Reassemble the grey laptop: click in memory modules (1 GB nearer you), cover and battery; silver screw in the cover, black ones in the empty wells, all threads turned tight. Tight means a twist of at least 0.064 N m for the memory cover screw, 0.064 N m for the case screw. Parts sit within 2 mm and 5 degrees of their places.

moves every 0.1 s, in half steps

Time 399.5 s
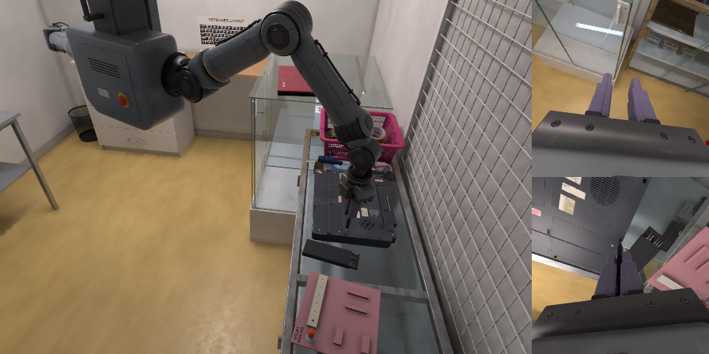C537 R567674432500600500534500406009e513549450 L407652649574567503504500400026e288601614

R499504502500612500500
R500504502502612500500
R500504502502610500500
R499504502500610500500
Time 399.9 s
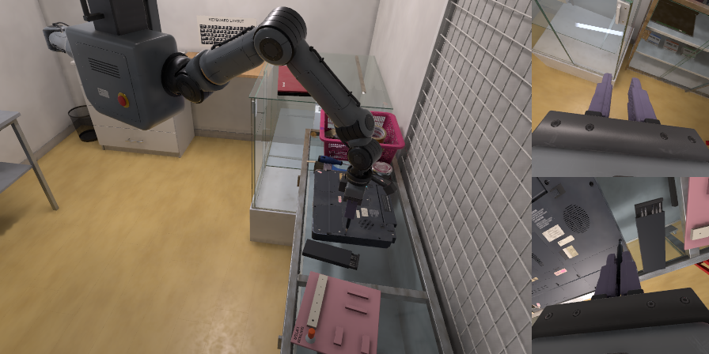C537 R567674432500600500452500412009e509551442 L407652649574567503504500400026e288601614

R500504502500612500500
R500504502500612500500
R500504502500610500500
R500504502500610500500
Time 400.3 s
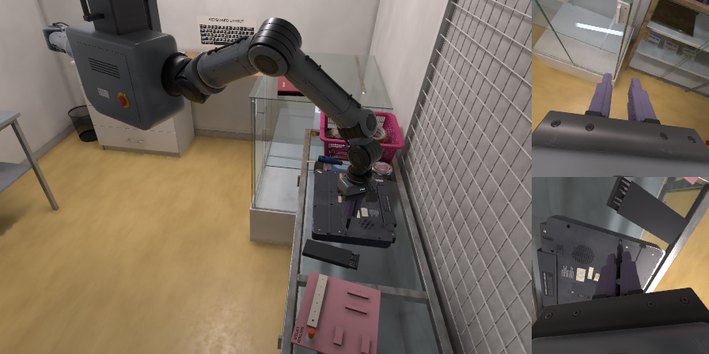C537 R567674432500600500403500477009e507556435 L407652649574567503504500400026e288601614

R500504502502610500500
R500504502501612498500
R500504502500612498500
R500504500500610500500
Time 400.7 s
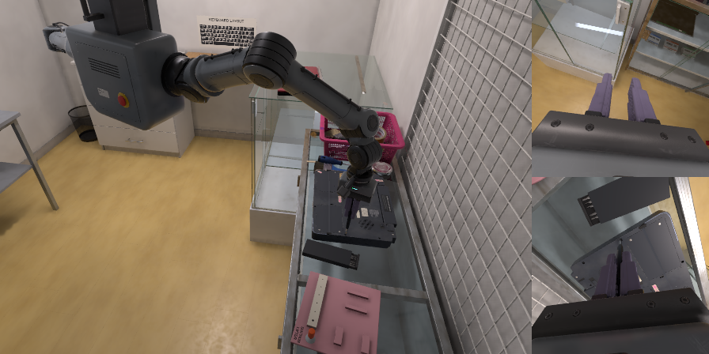C537 R567674432501600500412501548009e504561430 L407652649574567503504500400026e288601614

R500504500502610500500
R500504500502610500500
R500504500500612500500
R499504502500612500500
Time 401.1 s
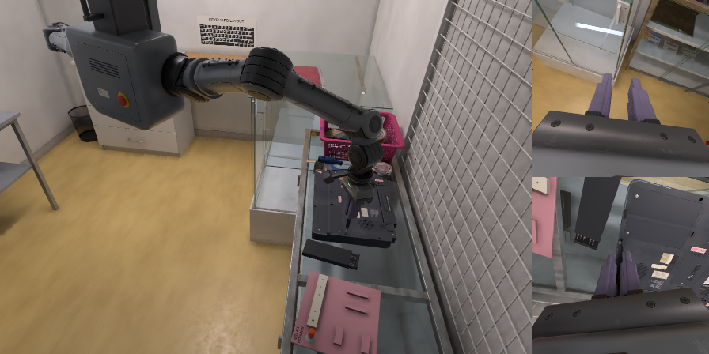C537 R567674432500600500476500597009e502567425 L407652649574567503504500400026e288601614

R498504500502610500500
R498504500502610500500
R499504502500604500500
R500504502500564500500
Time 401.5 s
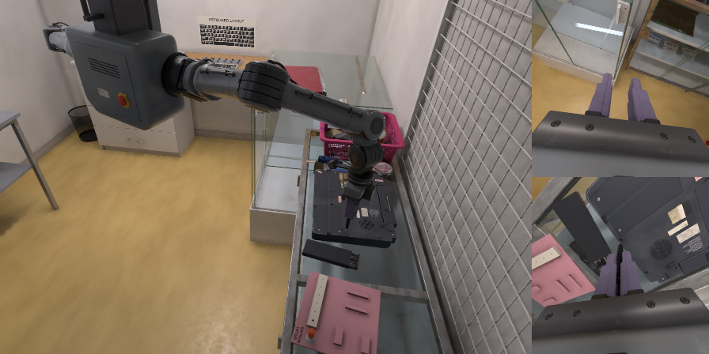C537 R567674432499600499563501577009e501572422 L407652649574567503505500400026e288601614

R500504502502522500500
hold
hold
R499500502
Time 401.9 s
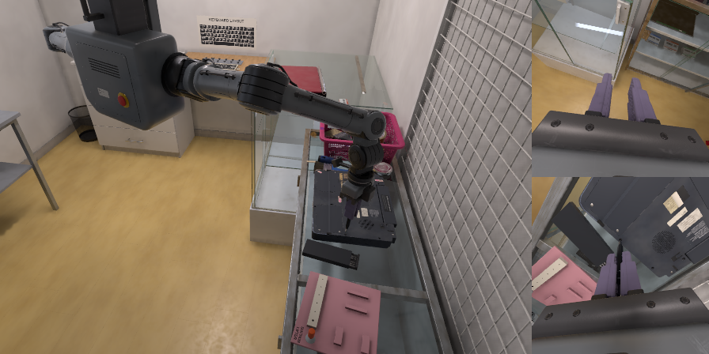C537 R567674432499600500570500571009e501573422 L407652649574567503504500400026e288601614

R500496500500494500500
R500496500500456500500
R500498500500412500500
R500498502500394500500
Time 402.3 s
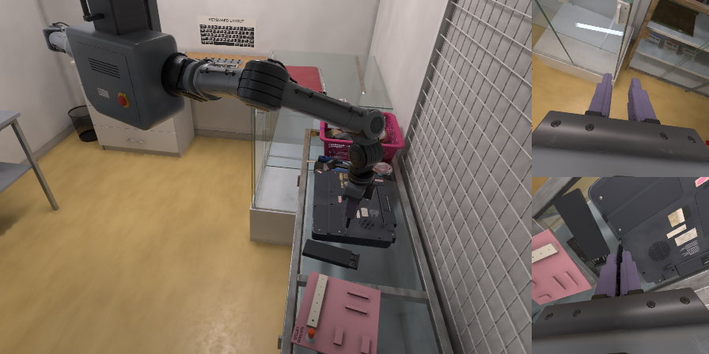C537 R567673432500600500542500591009e501571423 L407652649574567503505500400026e288601614

R500498502500392500500
R500500502500392500500
R500500502500392500500
R500500500500392500500
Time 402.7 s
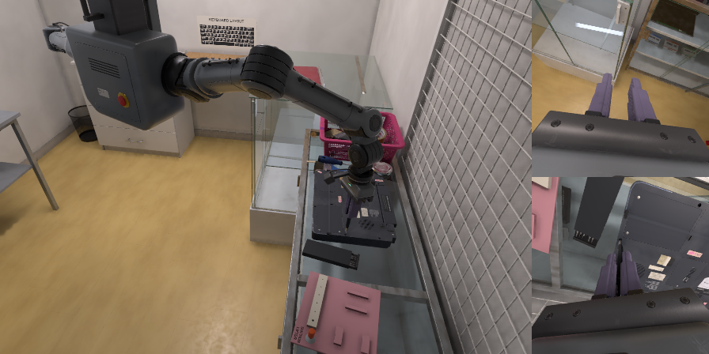C537 R567673432500600500460500592009e503565427 L407652649574567503505500400026e288601614

R500500500500392500500
R500500500500392500500
R498500500500392500500
R498500500500392500500
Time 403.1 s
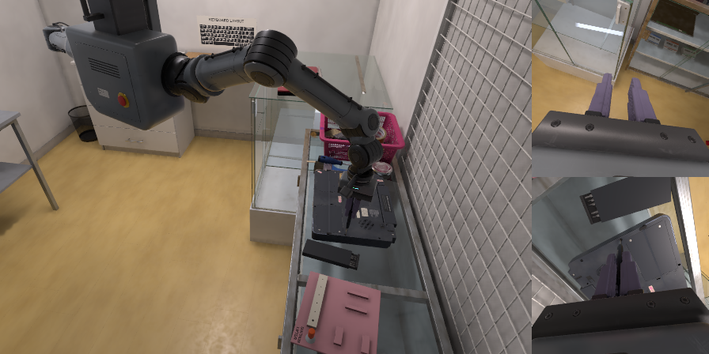C537 R567673432500600500405500533009e505559432 L407652649574567503505500400026e288601614

R498500500500392500500
R500498500502392500500
R500498500502392500500
R500500500500392500500
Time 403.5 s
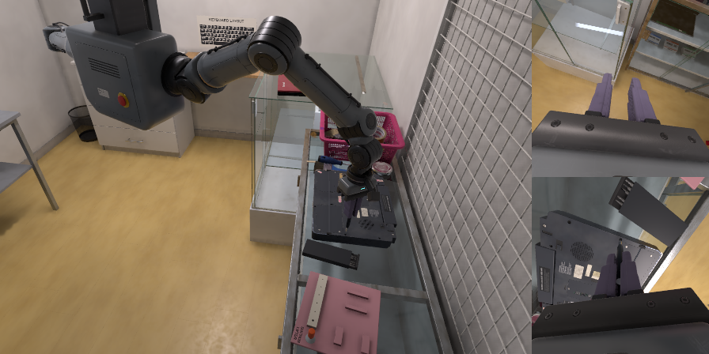C537 R567673432500600500408500461009e507554437 L407652649574567503505500400026e288601614

R498500500500392500500
R498500499500390500500
R500500498500392498500
R501500498500392498500
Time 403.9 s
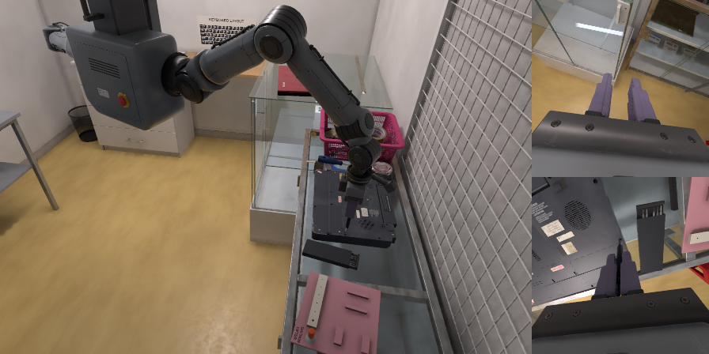C537 R567673432500600500478500403009e510550445 L407652649574567503505500400026e288601614

R500500498500392500500
R500500500500392502500
R500500500500392500500
R501500498500392500500
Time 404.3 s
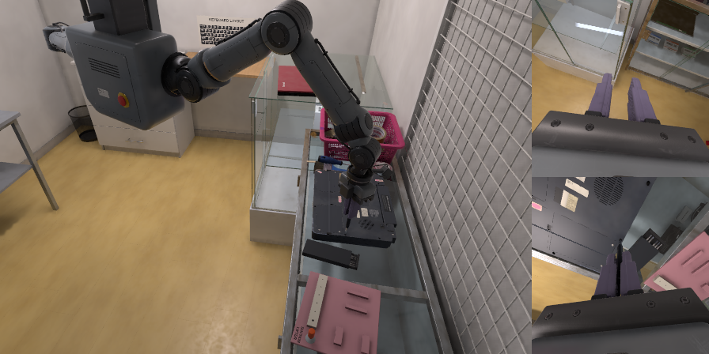C537 R567673432500600500557500418009e514548452 L407652649574567503505500400026e288601614

R501500498500392500500
R502498500502392500500
R500498500500392500500
R500500500500392500500
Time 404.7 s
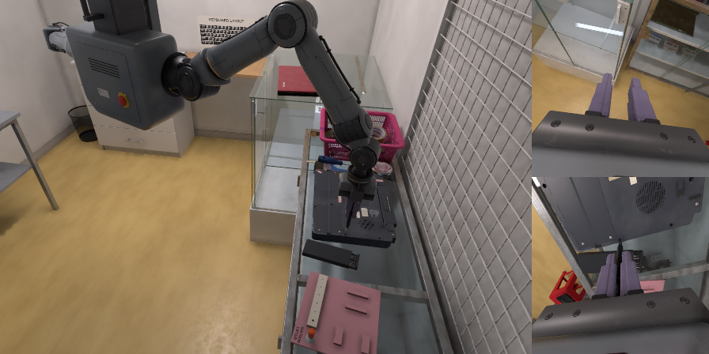C537 R567673432500600500599500488009e518548461 L407652649574567503505500400026e288601614

R500502500500400500500
R500504500500438500500
R500506500500486500500
R500506500500544500500
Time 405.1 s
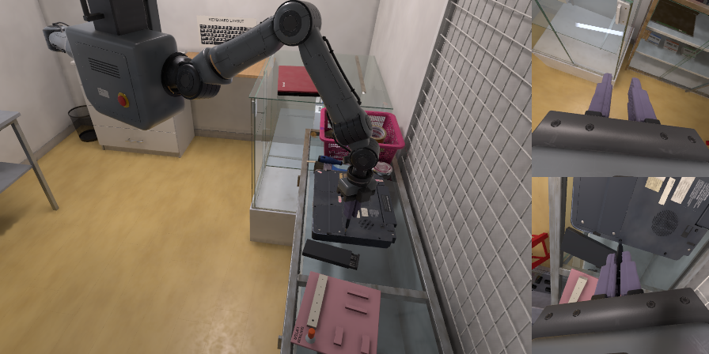C537 R567674432500600500594500534009e521549465 L407652649574567503505500400026e288601614

R500504500500588500500
R498504500500606500500
R498504500500610500500
R498504500500612500500
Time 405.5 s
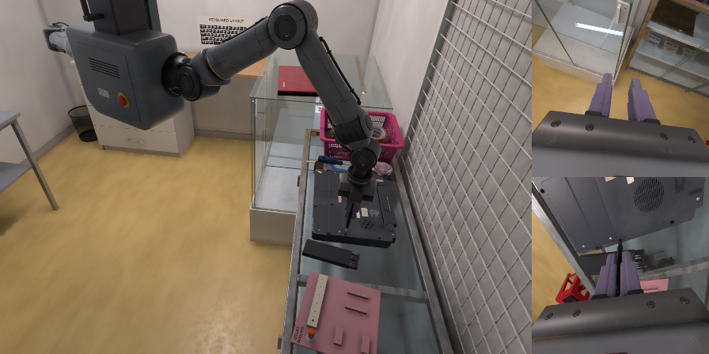C537 R567674432499600500593501462009e517548458 L407652649574567503504500400026e288601614

R499504502500612500500
R499504502500612498500
R499504502500612498500
R499504502502612500500
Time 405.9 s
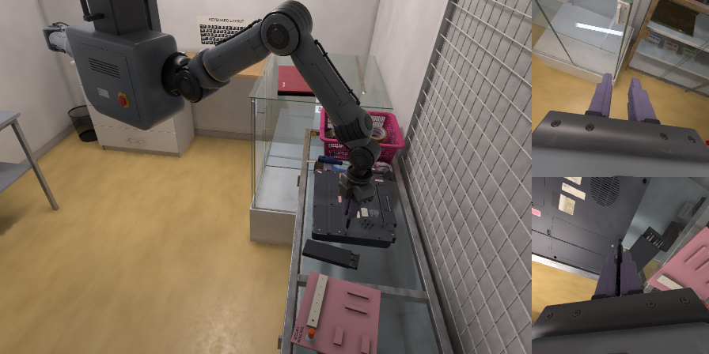C537 R567674432500600500533500406009e513549450 L407652649574567503504500400026e288601614

R499504502502610500500
R499504502500610500500
R499504502500612500500
R500504502500612500500
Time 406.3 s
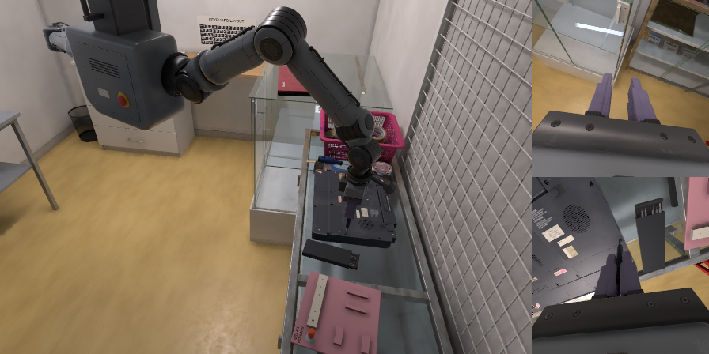C537 R567674432500600500452500412009e509551442 L407652649574567503504500400026e288601614

R500504502502610500500
R500504502502610500500
R500504502500612500500
R500504502500612500500
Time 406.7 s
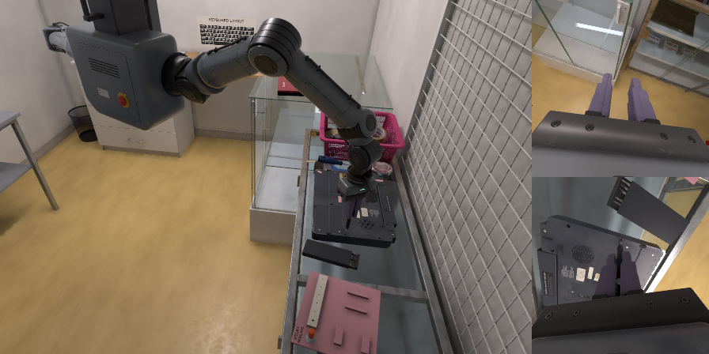C537 R567674432500600500406500467009e506556435 L407652649574567503504500400026e288601614

R500504502500610500500
R500504502502610500500
R500504502502610500500
R499504502500612500500
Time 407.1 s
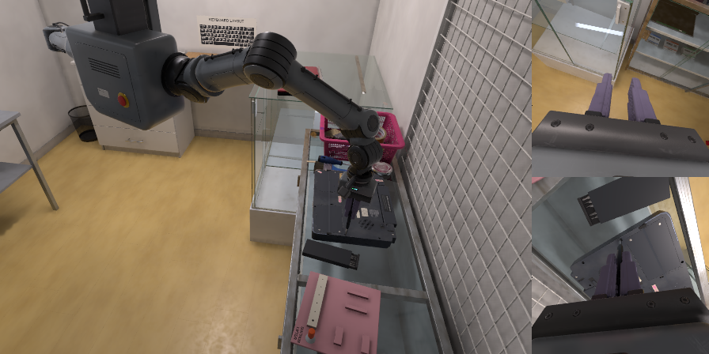C537 R567674432500600500412500548009e504561430 L407652649574567503504500400026e288601614

R499504502500612500500
R498504500502610500500
R500504500502610500500
R500504500502612500500
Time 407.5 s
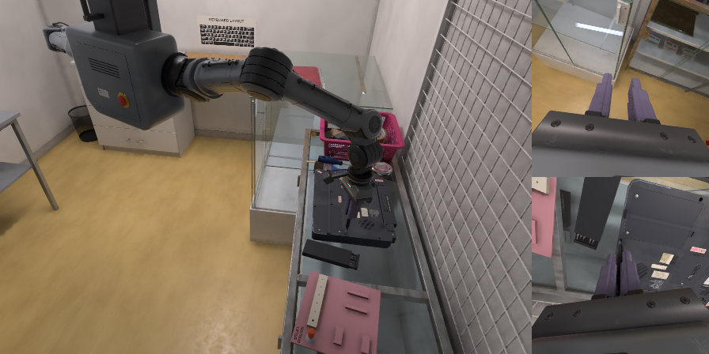C537 R567674432500600499487501599009e502567425 L407652649574567503504500400026e288601614

R498504500500612500500
R499504502500610500500
R499504502502604500500
R499504502502566500500
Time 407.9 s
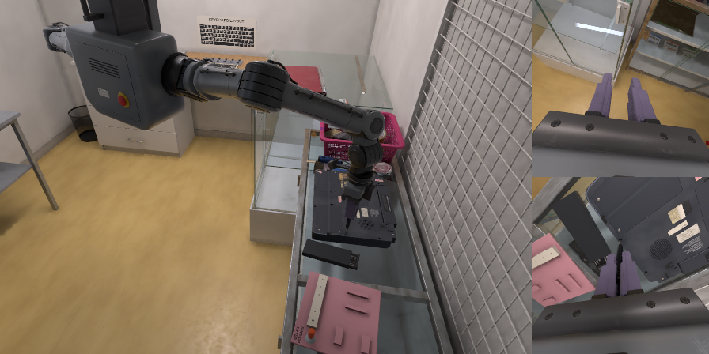C537 R567674432500600499556501583009e501572422 L407652649574567503505500400026e288601614

hold
hold
hold
R499500502
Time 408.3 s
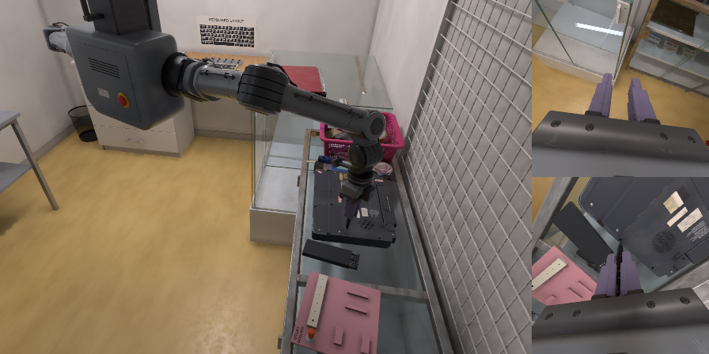C537 R567674432500600500570500571009e501573422 L407652649574567503505500400026e288601614

R500496500500494500500
R500496500500458500500
R500498500500420500500
R500498502500402500500
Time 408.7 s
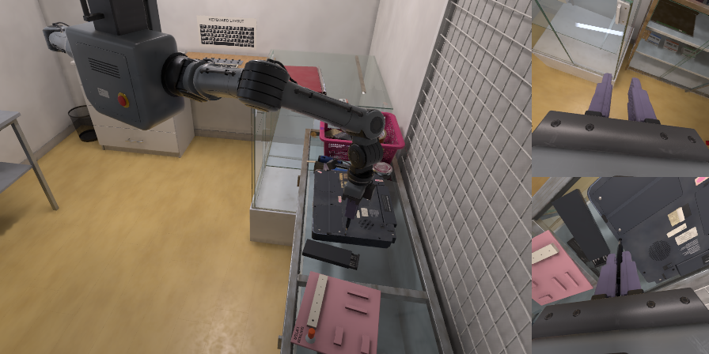C537 R567674432500600500544500590009e501571423 L407652649574567503505500400026e288601614

R500498502500398500500
R500500502500400500500
R500500500500400500500
R500500500500398500500e505482513
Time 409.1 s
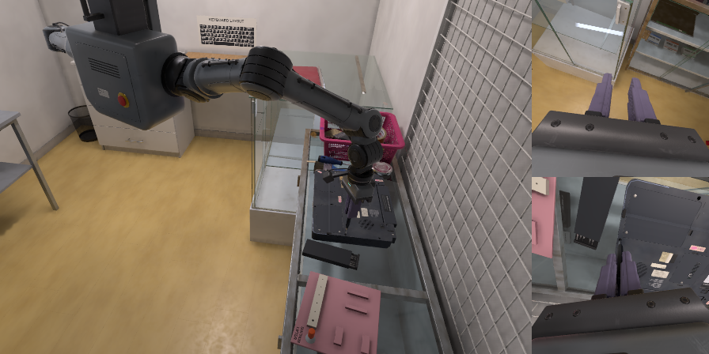C537 R567673432500600500468500595009e502565426 L407652649574567503505500400026e288601614

R500500502500398500500
R500500502500400500500
R498500500500400500500
R498500500500398500500
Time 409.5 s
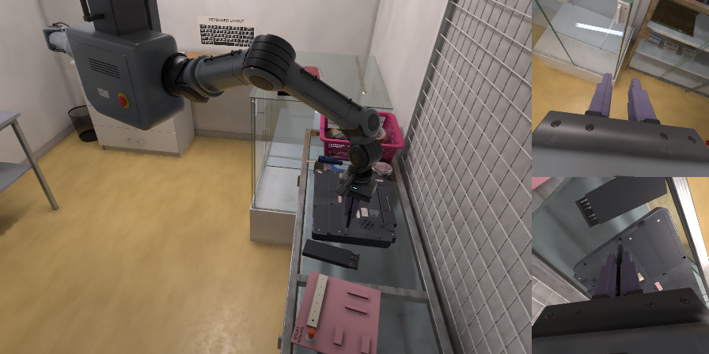C537 R567673433500600500411500545009e504561430 L407652649574567503505500400026e288601614

R500500500500398500500
R500500500500400500500
R498498499500400500500
R498498499500398500500
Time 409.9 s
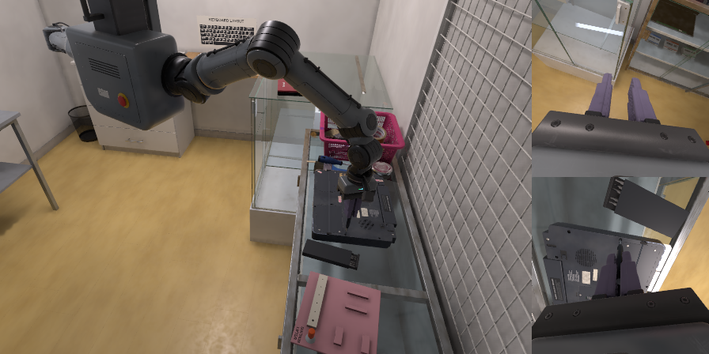C537 R567674433500600500402500478009e506556435 L407652649574567503505500400026e288601614

R500500500500398498500
R500500500500400500500
R500500498500400500500
R500500498500398500500
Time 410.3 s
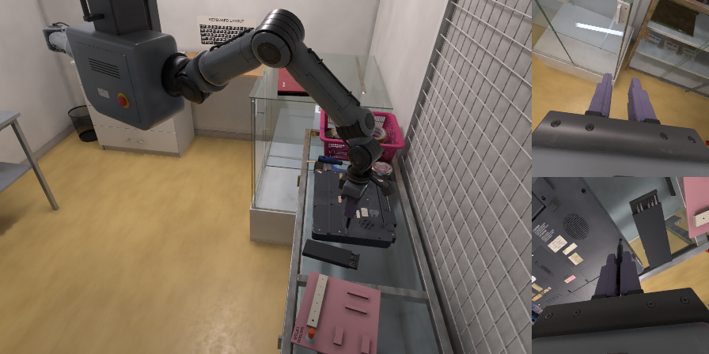C537 R567673432500600500446500416009e509551442 L407652649574567503505500400026e288601614

R500500498500398500500
R500500500500400500500
R500500500500400500500
R500500500502398500500
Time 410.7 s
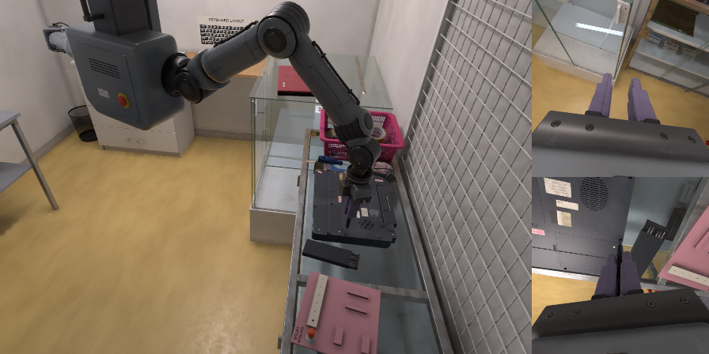C537 R567674432500600500531500405009e512549449 L407652649574567503505500400026e288601614

R500500498502398500500
R501498498500400500500
R502498500500400500500
R502500500500400500500
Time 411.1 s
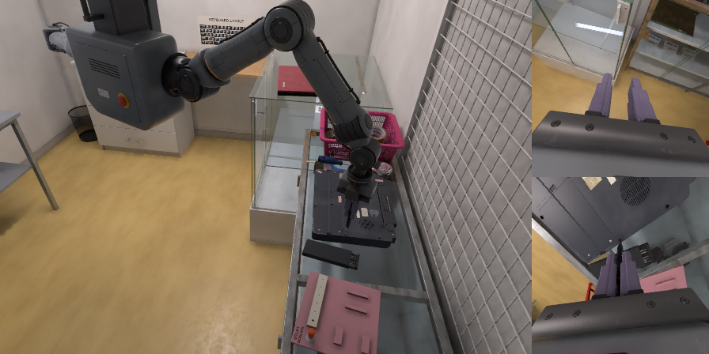C537 R567673432500600500589500454009e516548456 L407652649574567503505500400026e288601614

R500500498500400500500
R500500500500398500500
R502500500500406500500
R500504502500442500500
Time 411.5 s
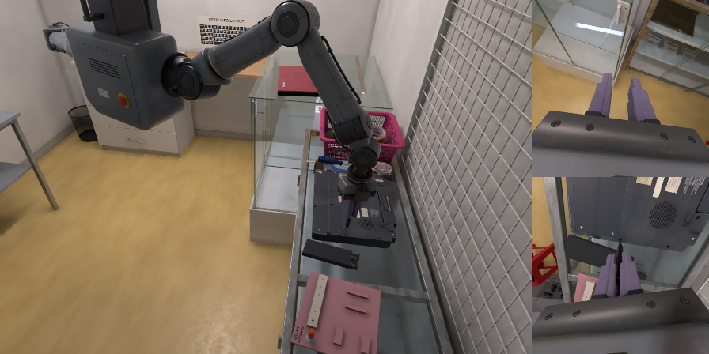C537 R567673432500600500596500528009e520549464 L407652649574567503505500400026e288601614

R499508502500488500500
R498506500500544500500
R500504500500588500500
R498504500500608500500
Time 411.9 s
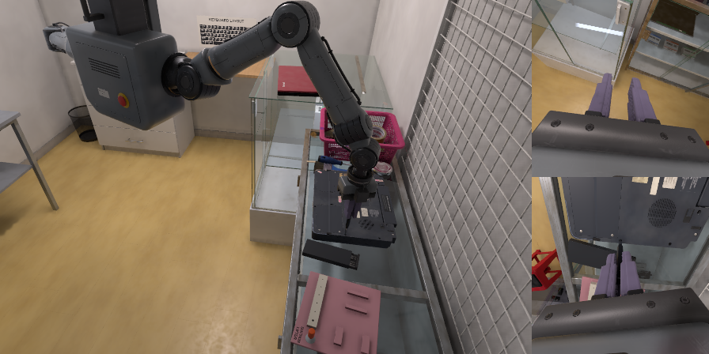C537 R567674432499600500600501503009e519548461 L407652649574567503504500400026e288601614

R498504500500610498500
R498504500500612498500
R498504500500612500500
R498504500500610500500
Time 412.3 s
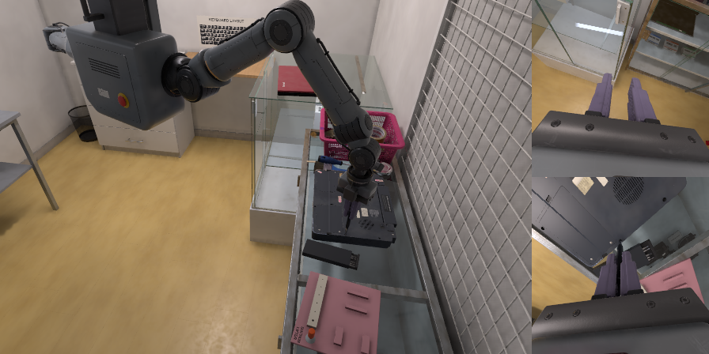C537 R567674432500600500569500428009e515548453 L407652649574567503504500400026e288601614

R499504502500612500500
R499504502500612500500
R499504502502610500500
R499504502502610500500
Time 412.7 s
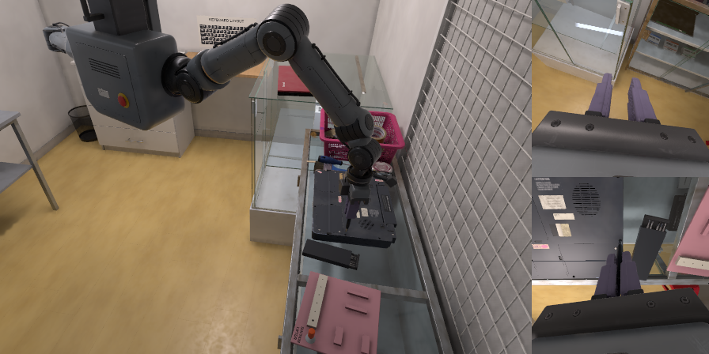C537 R567674432500600500493500400009e511550445 L407652649574567503504500400026e288601614

R499504502500612500500
R499504504500612500500
R499504502502610500500
R500504502502610500500
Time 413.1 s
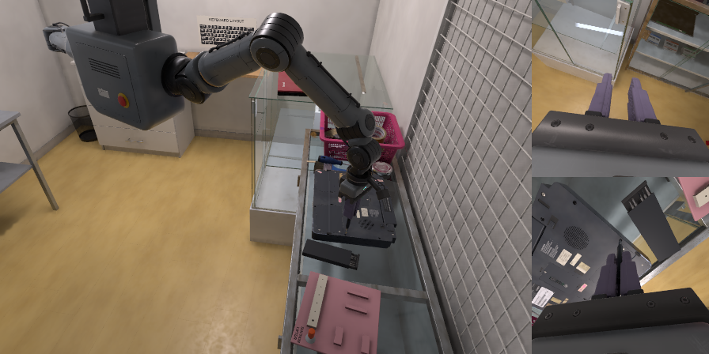C537 R567674432500600500421500438009e507554438 L407652649574567503504500400026e288601614

R500504502500612500500
R500504502500612500500
R500504502502610500500
R500504502502610500500
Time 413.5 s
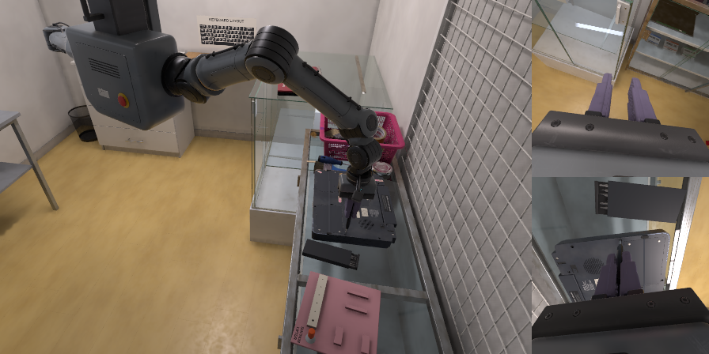C537 R567674432500600500402500517009e505559432 L407652649574567503504500400026e288601614

R500504502500612500500
R500504502500612500500
R500504500502610500500
R500504500502610500500
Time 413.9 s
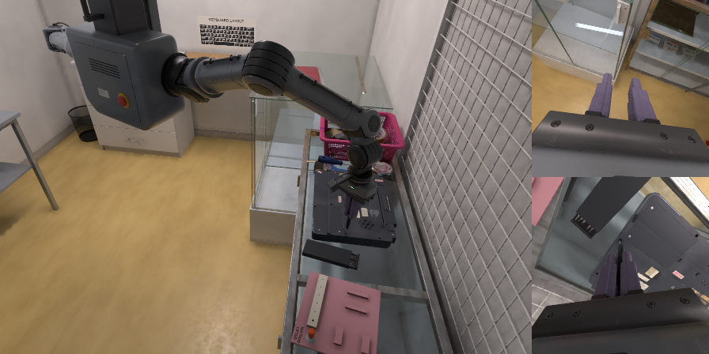C537 R567674432500600499439501579009e503565427 L407652649574567503504500400026e288601614

R500504500502612500500
R498504500500612500500
R498504500500610500500
R498504500502610500500
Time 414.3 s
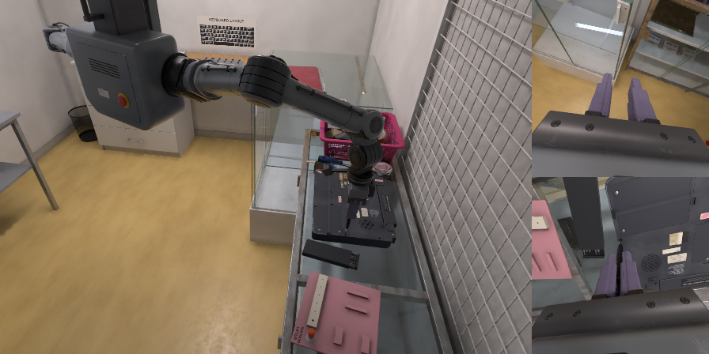C537 R567674432500600499528501596009e502570423 L407652649574567503505500400026e288601614

R498504500502604500500
R499504502500564500500
R499504502500522500500
hold
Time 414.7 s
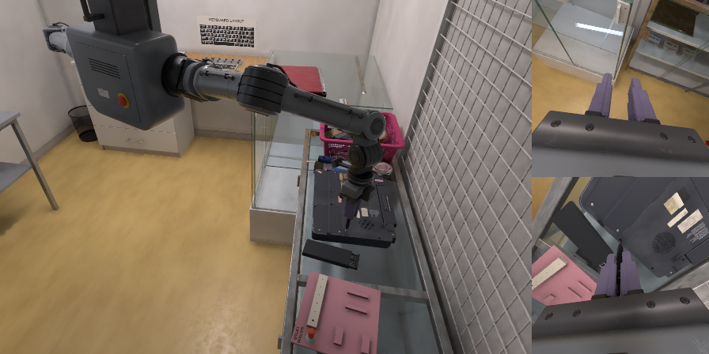C537 R567674432500600499570501572009e501574422 L407652649574567503505500400026e288601614

hold
R500500502
R500496502500494500500
R500496500500456500500
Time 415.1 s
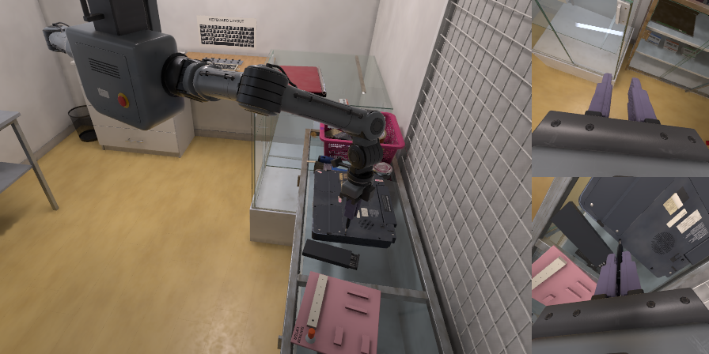C537 R567674432500600500568500573009e501573422 L407652649574567503505500400026e288601614

R500498500500414500500
R500498502500396500500
R500498502500392500500
R500500500500392500500
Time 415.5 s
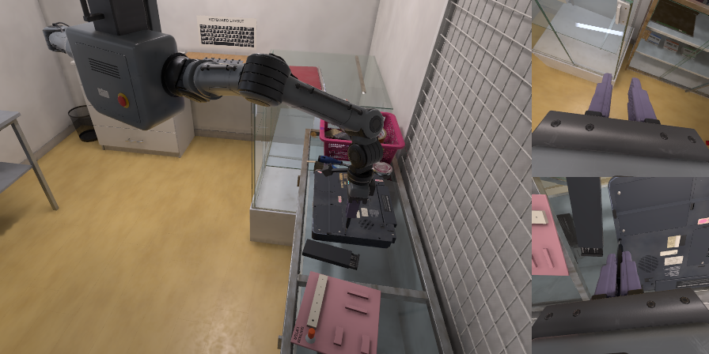C537 R567673432500600500512500599009e502568425 L407652649574567503505500400026e288601614

R500500500500392500500
R500500502500392500500
R500500502500392500500
R500500500500392500500
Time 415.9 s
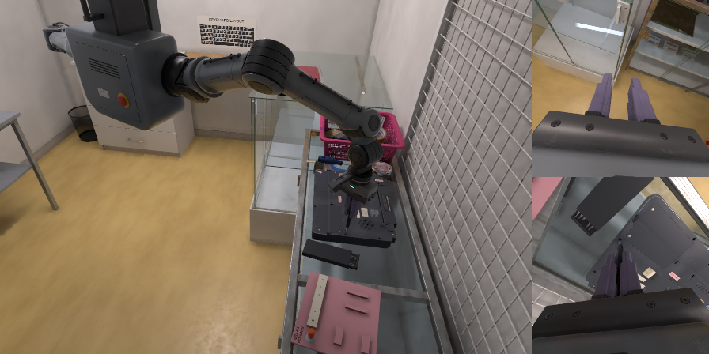C537 R568674433500600500427500568009e504562429 L407652649574567503505500400026e288601614

R498500499500392500500
R498500500500392500500
R499500502500392500500
R500498500500392500500
